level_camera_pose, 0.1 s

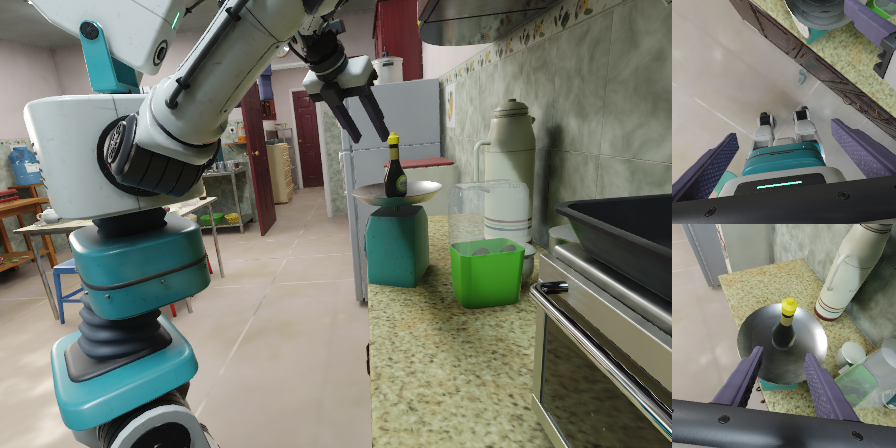R 69 22 779, 39 74 55, 81 0 -58, 57. L -175 -76 792, 0 100 0, 65 0 -76, 128. Camera 377, -2 26 97, 100 9 0
R517505445539574555581500442057 L456481448500600500565500424128

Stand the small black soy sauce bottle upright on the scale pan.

R517505444539574555581500442057
